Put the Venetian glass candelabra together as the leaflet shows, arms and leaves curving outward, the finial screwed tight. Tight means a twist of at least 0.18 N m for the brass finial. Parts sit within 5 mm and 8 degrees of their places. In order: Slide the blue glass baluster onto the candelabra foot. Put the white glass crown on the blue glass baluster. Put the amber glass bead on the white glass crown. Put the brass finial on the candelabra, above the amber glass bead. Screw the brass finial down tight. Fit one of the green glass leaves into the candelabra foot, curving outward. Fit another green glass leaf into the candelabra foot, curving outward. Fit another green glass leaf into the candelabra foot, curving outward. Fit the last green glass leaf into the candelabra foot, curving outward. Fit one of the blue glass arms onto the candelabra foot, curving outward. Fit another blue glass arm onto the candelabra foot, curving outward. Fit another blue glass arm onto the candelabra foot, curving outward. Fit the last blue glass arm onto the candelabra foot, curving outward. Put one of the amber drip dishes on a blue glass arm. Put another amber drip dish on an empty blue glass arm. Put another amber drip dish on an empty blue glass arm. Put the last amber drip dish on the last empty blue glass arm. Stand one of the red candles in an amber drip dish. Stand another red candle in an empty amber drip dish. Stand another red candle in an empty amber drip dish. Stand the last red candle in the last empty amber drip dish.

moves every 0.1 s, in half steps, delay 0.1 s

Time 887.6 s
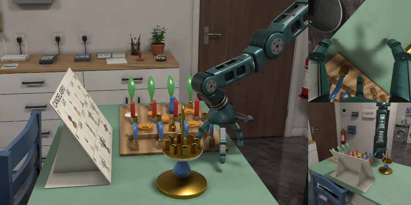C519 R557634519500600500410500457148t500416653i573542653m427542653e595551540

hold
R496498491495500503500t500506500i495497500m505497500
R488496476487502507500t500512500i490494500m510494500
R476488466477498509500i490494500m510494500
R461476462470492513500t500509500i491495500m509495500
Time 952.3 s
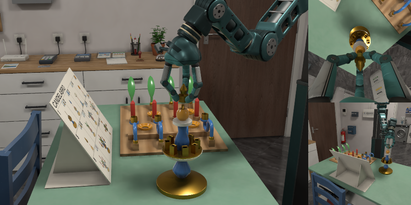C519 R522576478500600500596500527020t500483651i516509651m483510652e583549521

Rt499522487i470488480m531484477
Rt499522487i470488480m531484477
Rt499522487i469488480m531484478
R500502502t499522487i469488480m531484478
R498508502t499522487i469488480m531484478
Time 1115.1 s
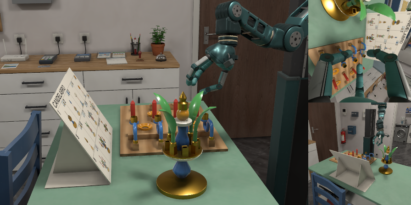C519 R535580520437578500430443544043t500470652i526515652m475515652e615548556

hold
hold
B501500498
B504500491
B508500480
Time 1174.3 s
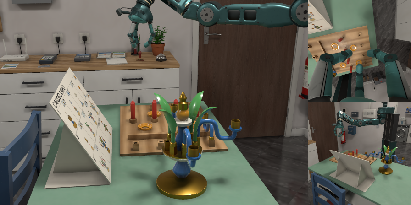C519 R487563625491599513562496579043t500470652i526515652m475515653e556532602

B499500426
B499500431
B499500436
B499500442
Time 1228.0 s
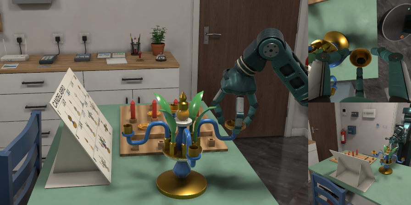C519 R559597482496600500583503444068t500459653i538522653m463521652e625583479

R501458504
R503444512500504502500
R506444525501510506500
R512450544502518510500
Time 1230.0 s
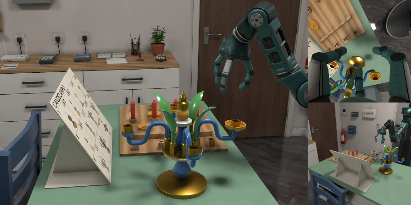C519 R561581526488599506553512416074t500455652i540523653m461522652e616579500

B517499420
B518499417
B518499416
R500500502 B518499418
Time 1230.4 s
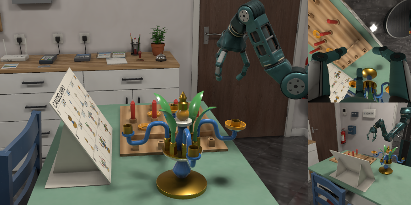C519 R567581560489599509533512406074t500455652i540523653m461522652e614579521

B518499420
R502498500 B517499425
B515499431
B513499439
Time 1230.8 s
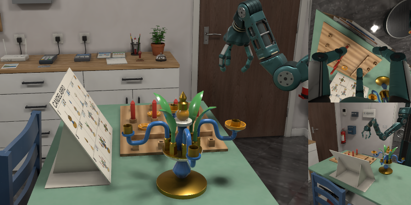C519 R579581590492599511511512401074t500455652i540523653m461522652e617579542

B511499448
B509499458
R499500496 B506499469
B504499481
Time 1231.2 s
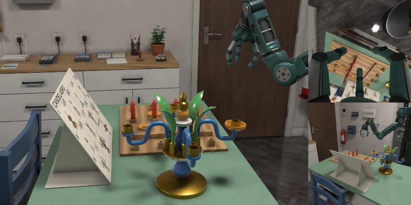C519 R590581608493599512497512401074t500455652i540523653m461522652e621579556

B502500493
R497498497 B506500508
B515500525
R496500499500498500500 B525501543
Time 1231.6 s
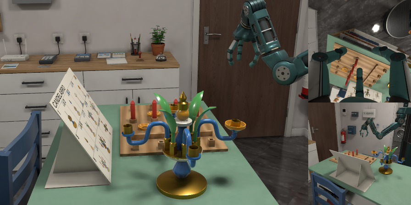C519 R589580609493599512496512401074t500455652i540523653m461522652e621579559

R491506504 B534501559
B540502570
R492504500 B545503575
B545503578
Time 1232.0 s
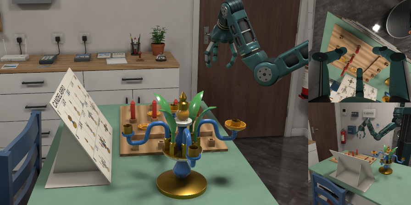C519 R561581602491599511513512402074t500455652i540523653m461522652e604579557

B543503573
B538503566
B532502554
R504498501 B523501538
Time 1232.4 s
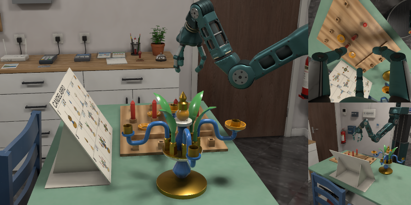C519 R529581585490599509532512406074t500455652i540523653m461522652e579579550

B512501520
hold
R511496502
R509496502
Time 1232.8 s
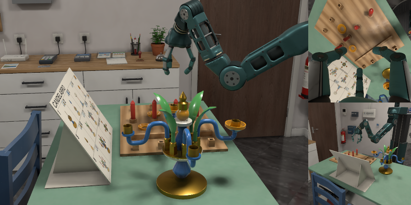C519 R521581580489599508537512408074t500455652i540523653m461522652e571579546

hold
hold
hold
hold
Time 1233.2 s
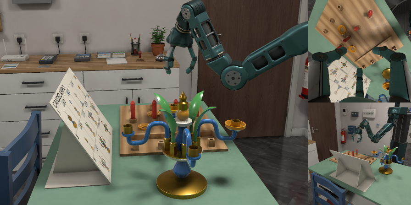C519 R522581581489599508537512408074t500455652i540523653m461522652e572579546

hold
R488508503502492498500 B500500500
R469520507503484493500
R450534507502474489500
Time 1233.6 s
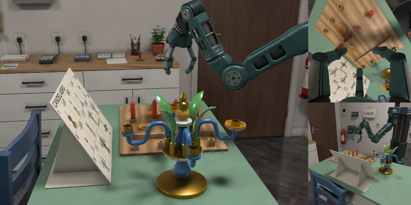C519 R521582581490599508540512409074t500455652i540523653m461522652e572579547

R440544507502470489500
R435554504502466489500
R434562500500464492500
R435572494499464494500
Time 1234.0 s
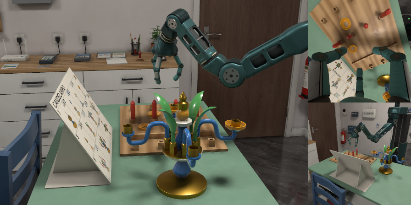C519 R509591582497600508560508420074t500455652i540523653m461522652e570577547

R436580490497466495500
R442586486493468497500
R451590482492472500500
R465586483492480500500
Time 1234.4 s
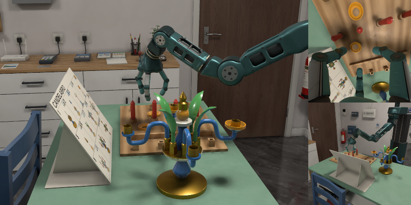C519 R497608580500600504577502436074t500455652i540523653m461522652e568575546

R476576485494486501500
R486554493497492503500
R493536497
R498516498
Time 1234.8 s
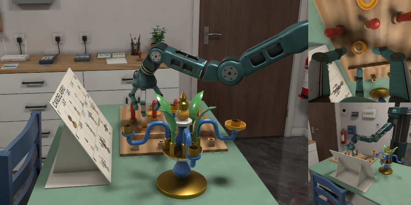C519 R492622577500600500582500443074t500455652i540523653m461522652e568575546

hold
hold
hold
hold
R500518500
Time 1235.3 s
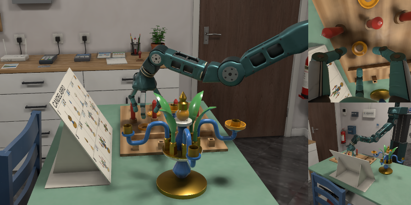C519 R492623577500600500582500443074t500455652i540523653m461522652e569575546

R500536500
R500546500
R498544500500498500500
R500542500
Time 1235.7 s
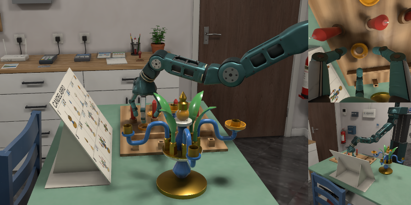C519 R492629577500600500582500443074t500455652i540523653m461522652e569576546

R500538500
R500532500
R500522500
R500510500
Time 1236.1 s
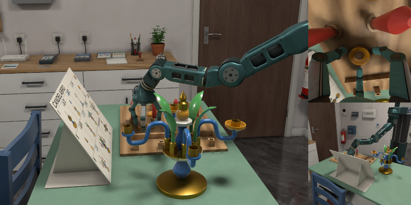C519 R492637577500600500583500444074t500455652i540523653m461522652e569576546

hold
hold
Rt500505500i496498500m504498500
hold
Rt500505500m504498500
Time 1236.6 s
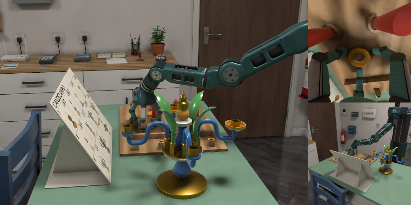C519 R492638577500600500583500444073t500456652i539523652m461522652e569576546

R500502500t500505500i496498500m504498500
Rt500505500i496497500m504498500
Rt500505500m504498500
Rt500505500i496497500m504498500
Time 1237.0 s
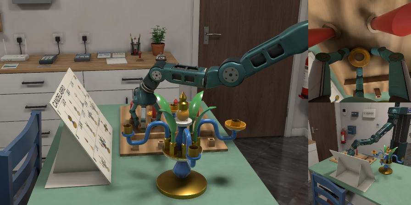C519 R492638577500600500583500444062t500462652i536521652m466520652e569576546

Rt500505500i496497500m504498500
Rt500505500i496497500m504498500
Rt500505500i496497500m504498500
Rt500504499i495497499m504497499
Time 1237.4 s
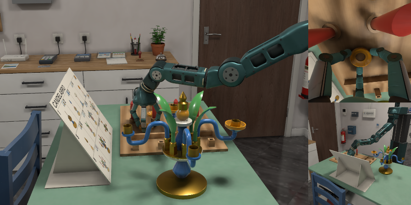C519 R492638577500600500583500444053t500468653i533519653m470517653e569576546

Rt500512496i485491495m515491495
Rt500519492i475486490m525486489
Rt500522490i472484487m528484486
R500492500t500521491
R500478500
R498460498502500500500
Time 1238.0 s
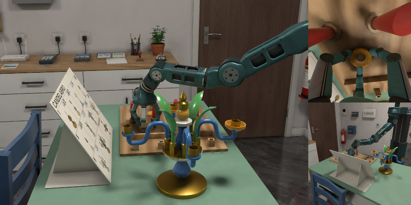C519 R492638577500600500583500444049t500471652i531518652m471517652e569576546

R497450495502498500500
R495436487504496499500
R491422477504494499500
R485410469504494499500
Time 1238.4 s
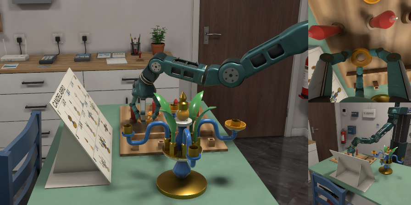C519 R492628576500600501583501445049t500471652i531518652m471517652e569576545

R481406459502494498500
R479408453500494498500
R476408450498494498500
R476410446498494498500
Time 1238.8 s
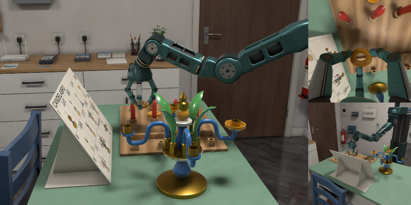C519 R488610568500600503586501449049t500471652i531518652m471517652e564571542

R475414444496494499500
R475416442496494499500
R474416440496496501500
R474416438496496501500
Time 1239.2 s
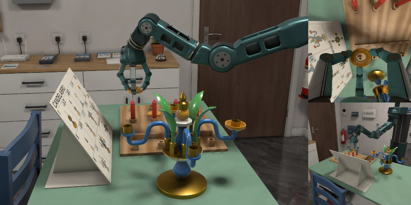C519 R483592557501600501588500452049t500471652i531518652m471517652e558560537

R476416440496496501500
R479416441497496503500
R479416441497496505500t500520492i472486488m527485487
R483424451497496507500i472486488m527485487
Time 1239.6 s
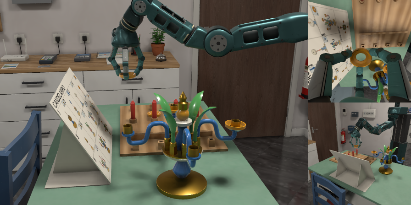C519 R478574544500600499589500455049t500471652i531518652m471517652e552546532

R486436464498496509500i472486488m527485487
R491458479499498506500i472486488m528485487
R494480491i472486488m528485487
R498496498i472486488m528485487
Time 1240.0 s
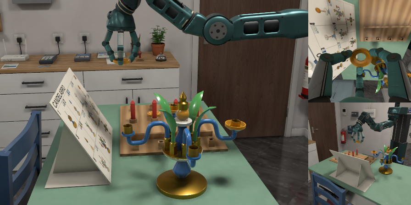C519 R474561536495600497590503457049t500471652i531518652m471517652e551537528

Ri472486488m528485487
Ri472486488m528486487
Ri472486488m528486487 B499500504
Ri472486488m528486487 B494500514
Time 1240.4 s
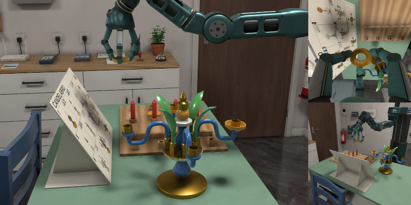C519 R474561536495600497590503457049t500471652i531518652m471517652e551536527

Ri472486488m528486487 B488500529
R503498495i472486488m528486487 B482499544
Ri472486488m528486487 B477499558
R506496490i472486488m528486487 B473498567
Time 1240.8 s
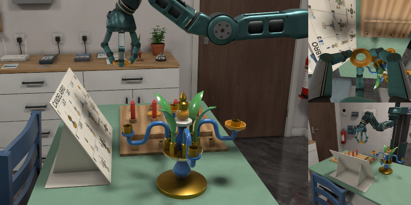C519 R477561523495600497593503463049t500471652i531518652m471517652e554536519

Ri472486488m528486487 B470498574
Ri472486488m528486486 B468498577
Ri472486488m528486486 B468498576
Ri472486488m528486486 B470498573
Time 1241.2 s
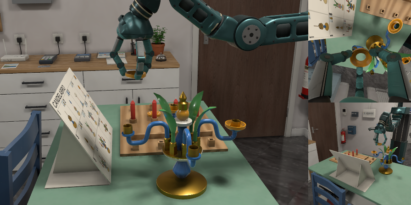C519 R492561482496600496598503483049t500471652i531518652m471517652e568536495

Ri472487488m528486487 B474498566
Ri472487488m528486487 B478499554
Rt500519492i472487488m528486487 B483499541
R493502506i472487488m528486487 B488499526
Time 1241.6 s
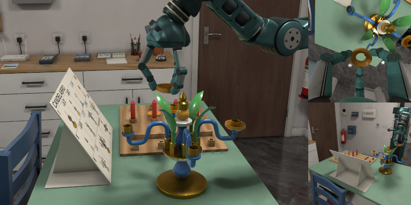C519 R513560449496600496600504502049t500471652i531518652m471517652e584536476

Ri472487488m528486487 B495500512
R495500505i472487488m528486487
Ri472487488m528486487
Ri472487488m528486487
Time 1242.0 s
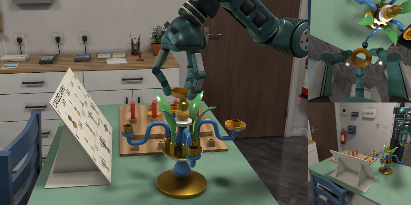C519 R518560442497600495600504507049t500471652i531518652m471517652e589536472

R500500500i472487488m528486487
Ri471487488m528486487
Ri471487488m528486487
Ri471487488m528486487
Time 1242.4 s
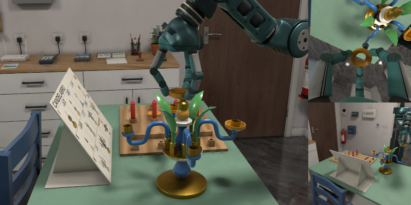C519 R518561443497600495600503507049t500471652i531518652m471517652e589536473

Ri471487487m528486486
Ri471487487m528487486
Ri471487487m528487486
R506512499502500498500i471487488m528487487
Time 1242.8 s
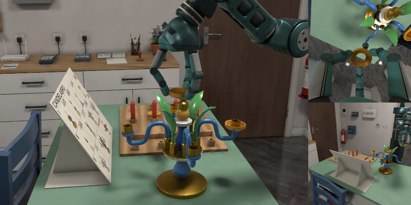C519 R518561443497600495600503507049t500471652i531518652m471517652e589536473

R513536495503498495500i471487488m528487487
R523566491505498495500i471487488m528487487
R526588486507496496500i471487488m528487487
R526596486508496498500i471487488m528487487
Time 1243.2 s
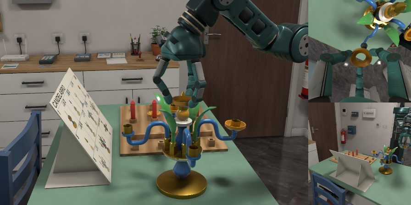C519 R520567442499600497600501508049t500471652i531518652m471517652e590541472

R524590487508498498500i471488487m528487486
R519572494i471488487m528487486
R512546497504498499500i471488488m528487487
R506526501i471488488m528487487
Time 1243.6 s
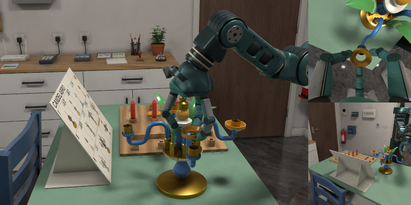C519 R525585439501600502600499509049t500471652i531518652m471517652e594554470

R502510500i471488488m528487486
Ri471488488m528487486
Ri471488488m528487486
Ri471488488m528487487
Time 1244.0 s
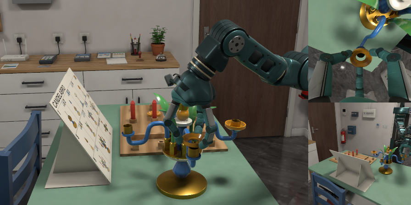C519 R526589439501600503599499510049t500471652i531518652m471517652e595557470

Ri471488488m528487487
Ri471488487m529487486
Ri471488488m529487486
Ri471488488m529487486
R500504500i471488488m529487486
R500512502i471488487m529487486
R500518502500500498500i471488487m529487486
R500516502i471488487m529487486
